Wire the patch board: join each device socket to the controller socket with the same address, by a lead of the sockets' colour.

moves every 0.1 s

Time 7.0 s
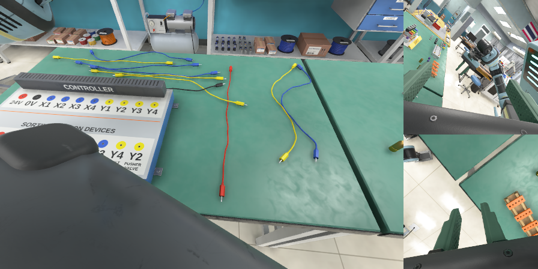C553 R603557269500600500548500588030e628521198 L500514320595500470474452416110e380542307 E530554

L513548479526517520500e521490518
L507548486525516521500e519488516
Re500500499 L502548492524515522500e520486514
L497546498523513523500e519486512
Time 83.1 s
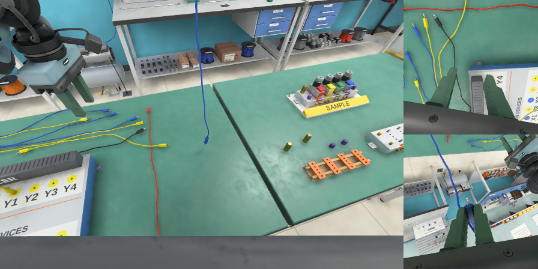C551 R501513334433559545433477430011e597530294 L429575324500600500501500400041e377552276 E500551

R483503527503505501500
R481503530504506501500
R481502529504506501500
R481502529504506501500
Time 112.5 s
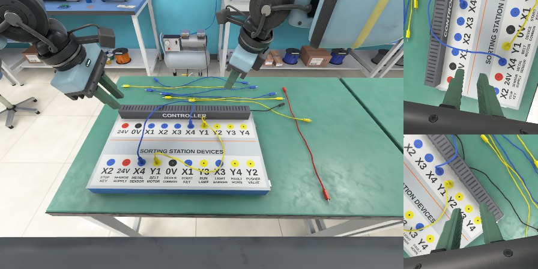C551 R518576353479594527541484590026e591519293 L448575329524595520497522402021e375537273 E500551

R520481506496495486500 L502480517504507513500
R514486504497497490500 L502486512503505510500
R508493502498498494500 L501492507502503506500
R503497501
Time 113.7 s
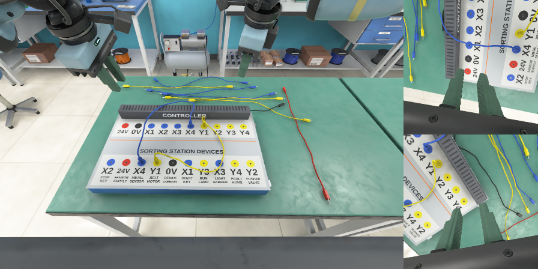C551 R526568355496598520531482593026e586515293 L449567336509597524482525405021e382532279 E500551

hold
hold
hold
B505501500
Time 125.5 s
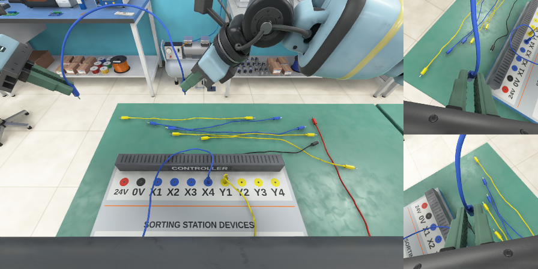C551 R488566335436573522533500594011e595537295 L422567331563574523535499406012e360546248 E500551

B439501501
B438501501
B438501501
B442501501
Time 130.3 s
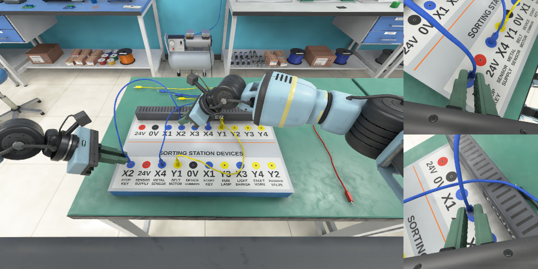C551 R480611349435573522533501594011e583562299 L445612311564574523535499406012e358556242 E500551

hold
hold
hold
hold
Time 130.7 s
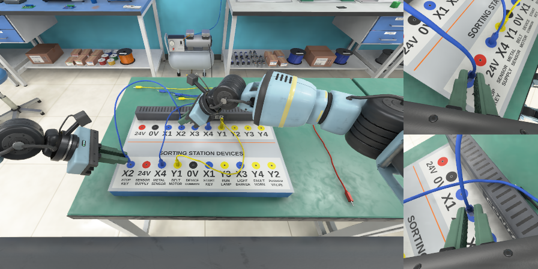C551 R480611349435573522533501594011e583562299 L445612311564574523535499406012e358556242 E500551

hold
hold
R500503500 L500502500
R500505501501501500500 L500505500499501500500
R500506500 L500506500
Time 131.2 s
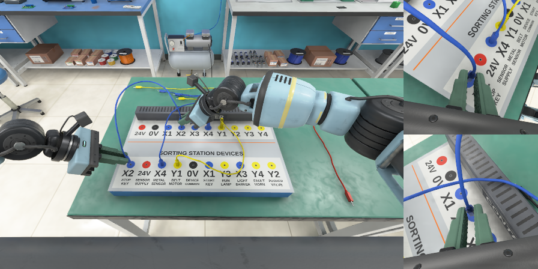C551 R480612350435573523533501594011e583563299 L445613311564574523535499406012e358556243 E500551

R500505500 L500505500
R500506500 L500505499
R500507499499500499500 L500506499500500501500
R501511499 L500509499499500501500
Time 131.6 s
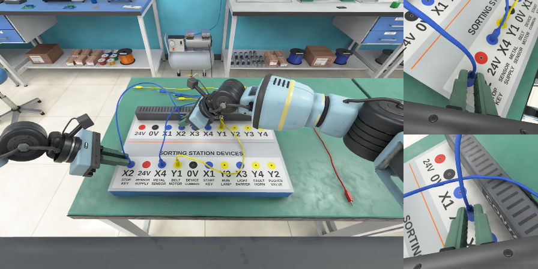C551 R480614350435572524534500594011e583564299 L445615311564574523535499406012e358557243 E500551

R501515499498500498500 L500512499498500501500
R502519499498500497500 L500516498497500502500
R502521498498500496500 L500517497
R502525498497500496500 L499520497497500503500
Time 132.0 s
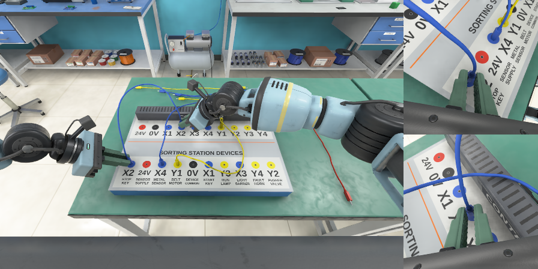C550 R480616351435572524534499594011e582565300 L445616312564573524535500406012e358558245 E500551

R502529497496500495500 L499523497496500503500
R502530497495499494500 L499524497
R502530497 L499525497494500504500
R502528497
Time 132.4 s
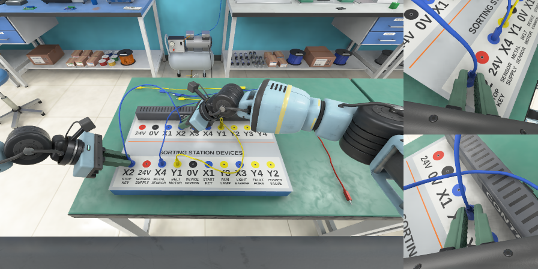C550 R480617351434571524534500594011e582566300 L445617312564572525536500407012e358558245 E500551

hold
hold
L497524496
L496525496
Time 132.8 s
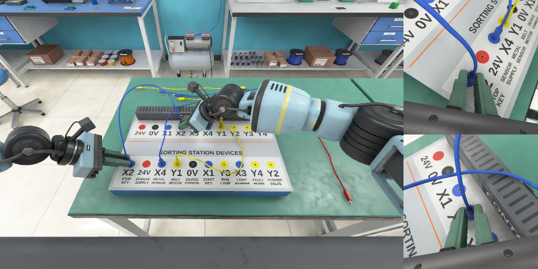C550 R480617351434571524534500594011e582566300 L444617312564573525536500407012e358558244 E500551

hold
L498520496
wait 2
R502523498496500494500 L498517496495501504500
R502519498497500495500 L499514497496501503500
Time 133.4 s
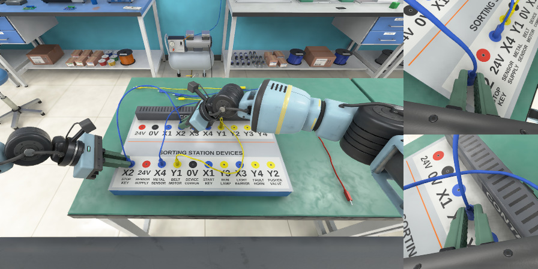C550 R480617351434571524534500594011e582566300 L444618312564573524536500407012e358558244 E500551

R502513499497500496500 L499509498497501503500
R501507500498500497500 L499505499498501502500
R501503500499499498500 L500502500
R501500500 L500499500499501501500
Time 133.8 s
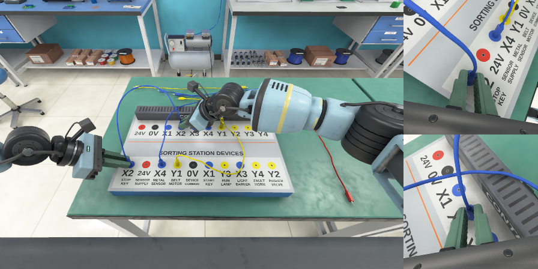C551 R480617349435572523534501594011e583566298 L445617310564574523535499406012e358558243 E500551

R501500500500500499500
hold
hold
hold
hold
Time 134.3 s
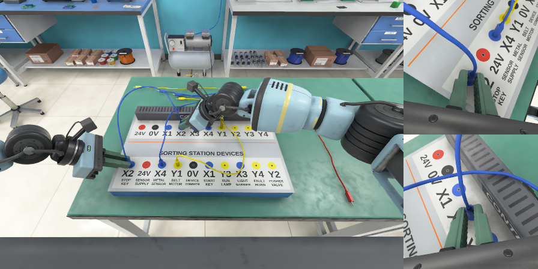C551 R480617349435573523533500594011e582565298 L445618310563574522535498406012e359558243 E500551

R500500500
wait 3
R501500500500500500510 L500500500500500500510
hold
R501503498 L500502498
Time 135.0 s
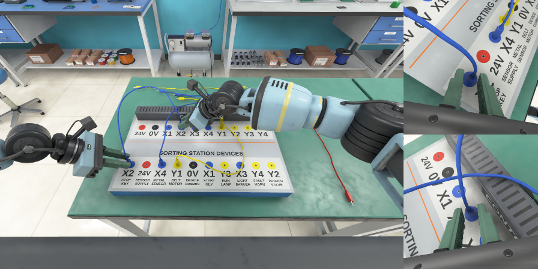C551 R480616350435573523533500594021e582565299 L445617311563574522535499406022e359558244 E500551

hold
hold
R502497500 L498497499
R505491499 L495490499500500499500
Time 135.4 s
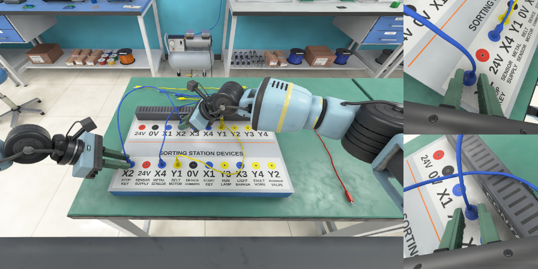C551 R481616349435573523534500594021e583565299 L445617310563574522535499406022e358557243 E500551

R510481497 L490480497
R514471495 L487471495
R518465497500499498500 L487465498500501503500
R521465499500498494500 L490464503500502506500
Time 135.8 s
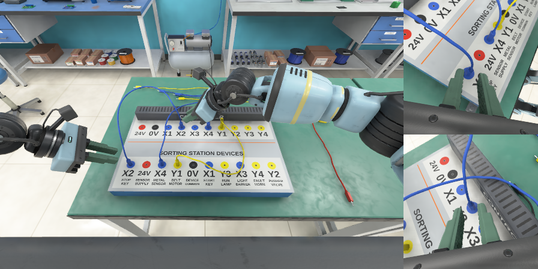C551 R486604348436573523533500594021e589559298 L439605309563575522534499406022e356553238 E500551

R525467503500497490500 L495466510500504510500
R529468507500495486503 L499467516500505514503
R531470509499494484500 L502469519500505516500
R531472509499494483500 L503471521500505517500
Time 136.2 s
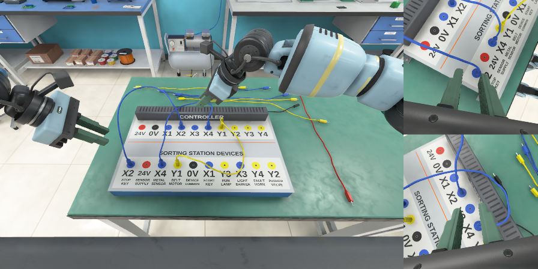C551 R499590351450584519526494596024e591546298 L438590315549585519527505404025e359550248 E500551

R530474510500495482500 L504473522500506517500e520485542
R529475510500495482500 L505474522500506517500
R529474511500494482500 L504474522500506517500
R529475511500494483500 L504475521500505517500
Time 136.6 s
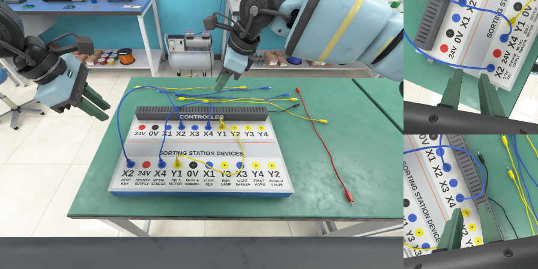C551 R512578355472595516515488598024e587535298 L440578325527595515516511402025e369543266 E500551

R528476510500495484500 L504475521500505516500
R526478509499496485500 L504477519500505515500
R520482507500496488500 L503482514500504512500
R513488505500497492500 L502488509500503508500
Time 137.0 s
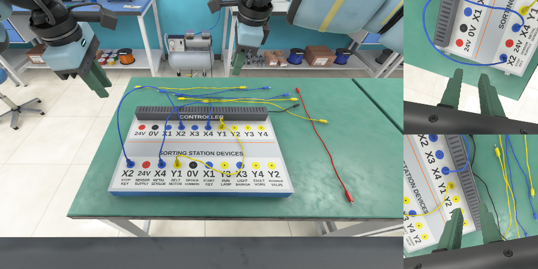C551 R522568359492599514505486599024e582527298 L441568333507599513506513401025e380535278 E500551

R506495502500499496500 L501495505
hold
hold
R500500501
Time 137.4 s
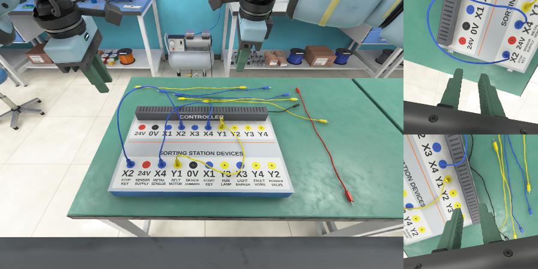C551 R524567359495599514504486599024e581525298 L442567334504599513505513401025e382534279 E500551

L500500500
hold
B506499500
B519498500
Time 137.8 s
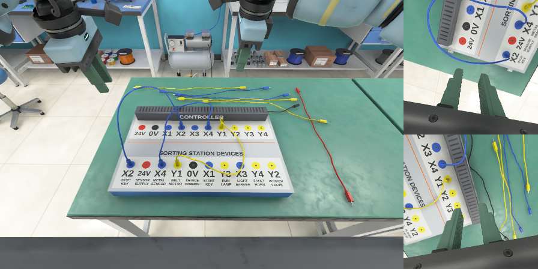C551 R524567360495599515504486599024e581526299 L442567334504599514505513401025e382534280 E500551

B534496500
B546495499
B554494499
B557494499
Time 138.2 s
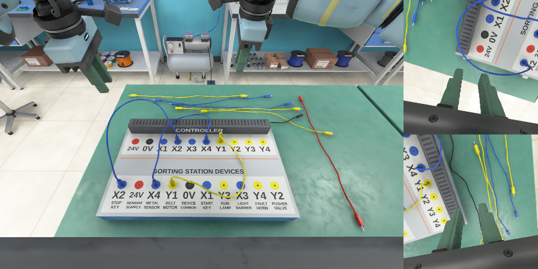C551 R524567360495599514504486599024e581525298 L442567334504599513505513401025e382534279 E500551

B556494499
B549494499
B538495500
B525497500
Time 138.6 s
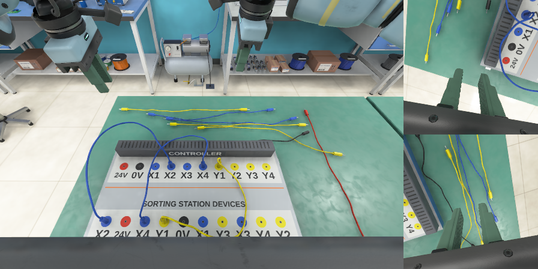C551 R524567359495599514504486599024e581525299 L442567334504599513505513401025e382534280 E500551

B510499500
L499498495501500500500
hold
hold
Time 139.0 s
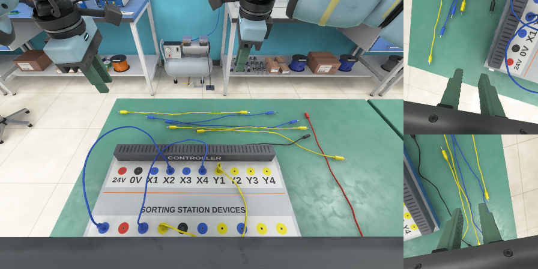C551 R524567360495599514504486599024e581525298 L442567334504599513505513401025e382534279 E500551

hold
hold
hold
hold
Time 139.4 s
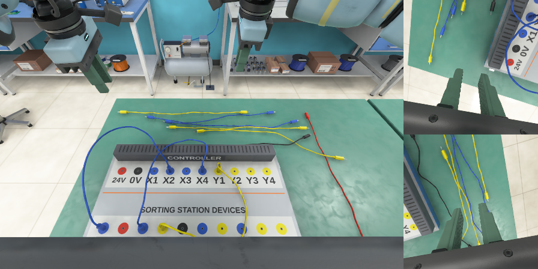C551 R524567360495599514504486599024e581525298 L442567334504599514505513401025e382534279 E500551

hold
hold
R505503502500499498500 L501503504500501502500
R511506504500498495500 L502506509500502505500
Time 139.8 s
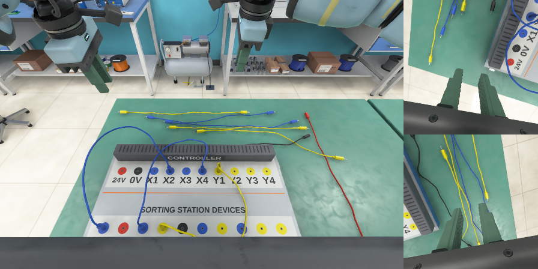C551 R524567360495599514504486599024e581526298 L442567334504599514505513401025e383534280 E500551

R521511509500496491500 L505511517500503509500
R530515513500494487500 L506516524500504513500
R536518515501493484500 L507519528500506516500
R537519515501493483500 L508519530501506516500
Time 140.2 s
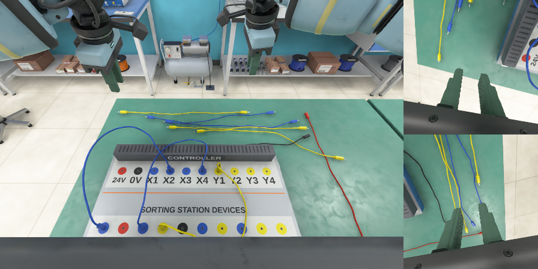C551 R536573365513598516493485599024e580527298 L444574344486598514495513401025e393534287 E500551

R538519515501493483500 L508519530501506517500
R537519515501492483500 L507520530501506517500
R536521516501492483500 L507522530501507517500
R534523515501493483500 L507524529501506517500
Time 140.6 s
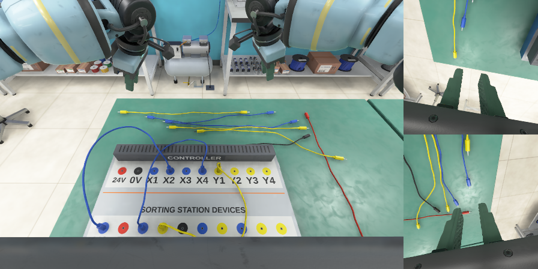C551 R551581371533593519480487597024e580530299 L447581356466593516485511402025e410535296 E500551

R531528514501493484500 L507528527501506516500
R528532512500493484500 L507533524501506516500
R521537509500493485500 L505537518501506515500
R513538507501494487500 L503540512500505512500
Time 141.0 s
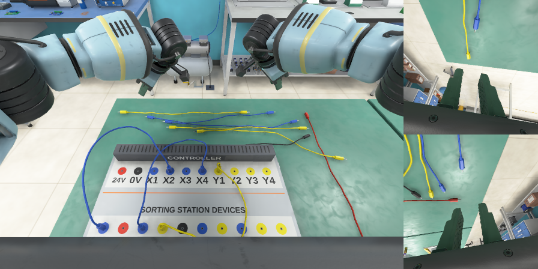C551 R565596377553581525466494594024e578538301 L450596367444580521472506404025e427542300 E500551

R506541503501495490500 L502542507500504510500
R502542501501496491500 L501542503501504509500
R501541500500497492500 L501541501501503508500
R499538500500497493500 L501538501501503507500
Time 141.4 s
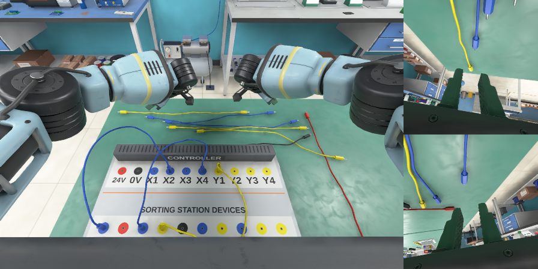C551 R567614379563572529459498591024e573548302 L450615369435572524467502406025e436553301 E500551

R499529500501497495500 L501529500500502505500
R499519500501498497500 L500519500500501503500
R500507500 L500508500
hold
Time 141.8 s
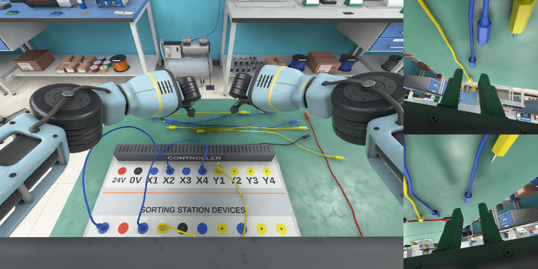C551 R566623379566568532457500590024e570554302 L451624369431568525465500406025e441560300 E500551

hold
hold
R504505502 L496504502500502500500
R507509503499500499500 L493508504500503500500
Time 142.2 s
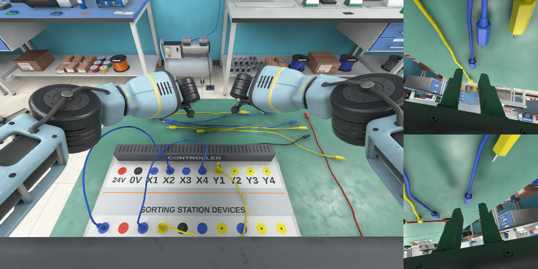C551 R567624379566568532457500590024e570555302 L449625370432568527463500407025e440560300 E500551

R507511502 L493511504500502500500
R504510502 L495510503500501500500
R503510502 L497510502
R502509501 L498509501
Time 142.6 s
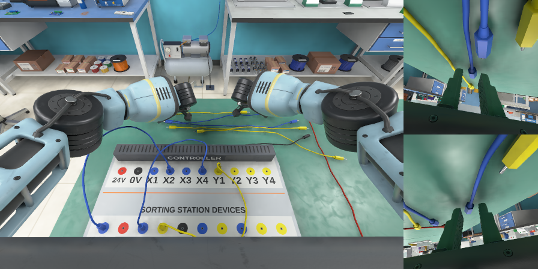C551 R569629380566568531457501590024e568559302 L447630371432568528462500407025e440562300 E500551

R501505501
L499501500
hold
hold
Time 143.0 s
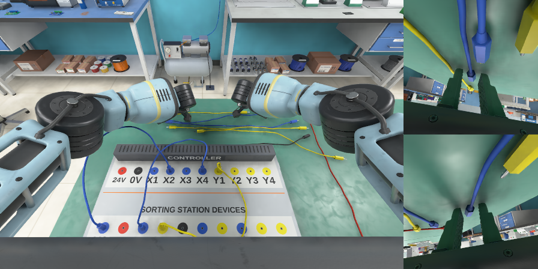C551 R569629380566568531457501590024e568560302 L447630371432568528462500408025e440563300 E500551

R501501500500500500476 L500500501500500500476
hold
hold
hold
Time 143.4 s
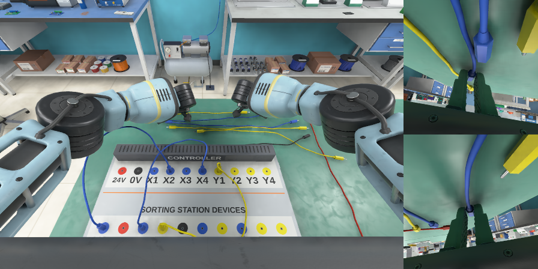C551 R569629380566568531457501590012e568560302 L447630371432568528462500408012e440563300 E500551

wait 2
R497495499500501501500 L503495499
R494488499500501502500 L507487499500499498500
R492474498500502506500 L510474498501497494500
R490466496500504510500 L511466495502495490500
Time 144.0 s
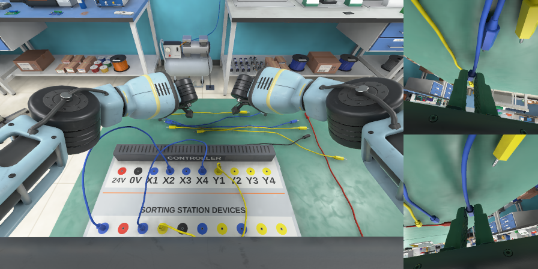C551 R567624379564571530458499591011e570555302 L450624370435571527464502407012e438559300 E500551

R489460495500505513500 L512459495502493487500
R489459494499505515500 L512458494502492485500
R491457494500506516500 L512457494503491483500
R491459494500506517500 L512459494503491483500
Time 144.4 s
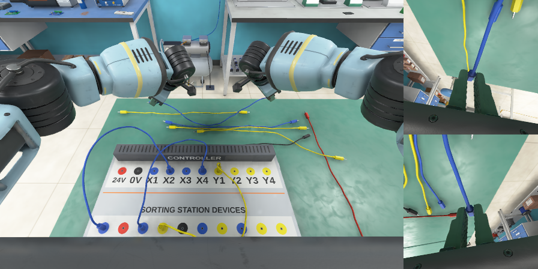C551 R563608377552582526465492593011e579543301 L454609368446581524474511404012e430548301 E500551

R491464491499506517500 L513463493502491484500
R492470489499506516500 L513469491502492484500
R493476487500506516500e522486492 L514476489503492484500
R494479486500506516500e525488489 L514479488503491483500
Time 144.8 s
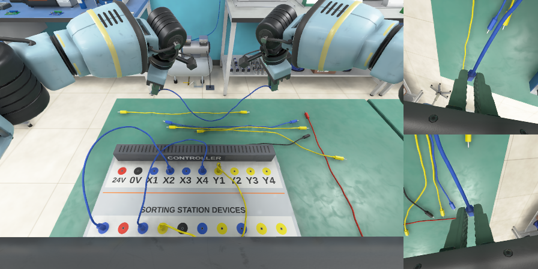C551 R559592372529593522478485596011e589535298 L461592364467592522493521402012e422541299 E500551

R494482484500506516500e525491489 L515482487502491483500
R495484483499506517500e526495488 L515484487502492484500
R495485483499505517500e527500487 L515485487503492484500
R495485483500505517500e527500486 L515486486503491484500
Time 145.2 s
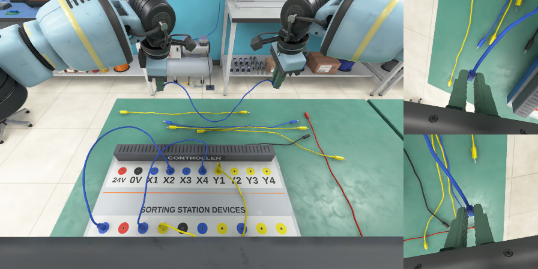C551 R557585365507598519490481598011e600533293 L467585359488596523511525404012e414540298 E500551

R495486482500506516500 L515487486502491483500
R495485482500506516500 L515487486503492483500
R495488482499506516500 L515488486503492484500
R495488482499506516500 L516488486502492484500
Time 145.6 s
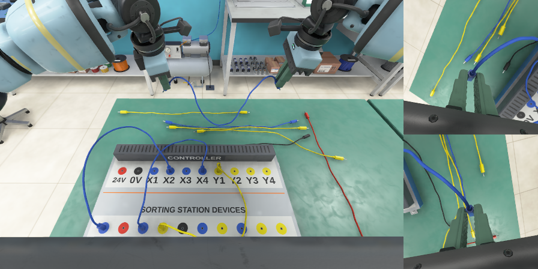C551 R555579357485597519504481598011e611534286 L474579353508596528530524408012e406542295 E500551

R495487481499505516500 L516488485502492484500
R496487482500505517500 L515488485503492484500
R496487482500506517500 L515487486503491483500
R496487481500506516500 L516488486503491483500
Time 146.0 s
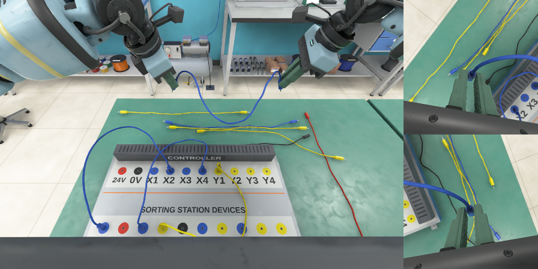C551 R553573349463591521517484597011e621537278 L481573346528590534547518413012e400545292 E500551

R496487481499505516500 L515488486503492484500
R496487482499505517500 L515487486502492484500
R496487484500505516500 L514487487502492484500
R496488485500505514500 L512488488502493486500
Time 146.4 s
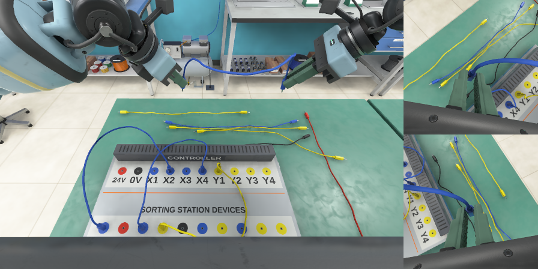C551 R551567341444580524528490596011e630540269 L488568340544580542561508421012e395548290 E500551

R497491488500504510500 L509492491502495490500
R499495493500502506500 L506495495501497493500
R499498497 L503498498
R500499500500500501500
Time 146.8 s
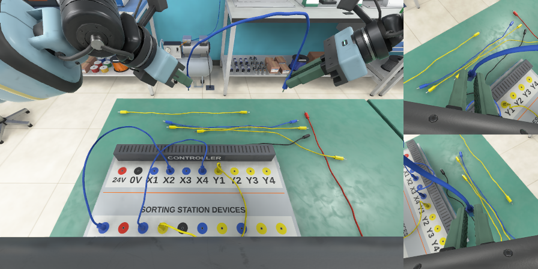C551 R551564338437573527532493594011e633542265 L490565337550574546565502424012e394550289 E500551

hold
R500500500
hold
B499500500
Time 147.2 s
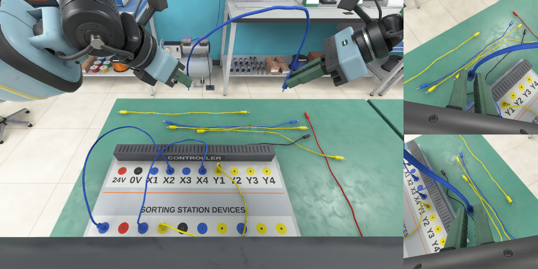C551 R551564338437573527532494594011e633542265 L490565337550574546565503424012e394550289 E500551

B492501500
B480502500
R500499497500500500500 L499499497501500500500 B466503499
B454505499
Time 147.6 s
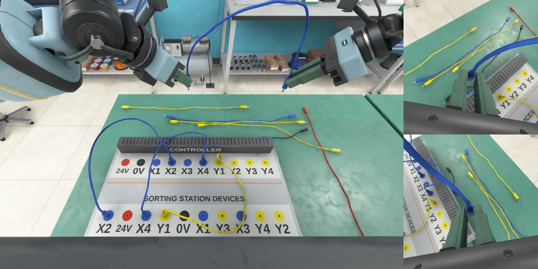C551 R551565338437573526532494594011e633542266 L490565337550574546565503424012e394550290 E500551

B445506499
B440506499
B441505499
B444505499
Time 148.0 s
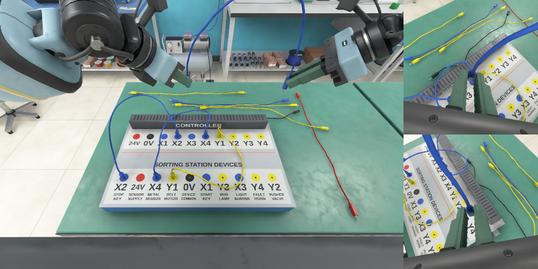C551 R551564338437573526532494594011e633542268 L490565338550574546565503424012e394550292 E500551

B451505499
B461504499
B474503500
B489501500
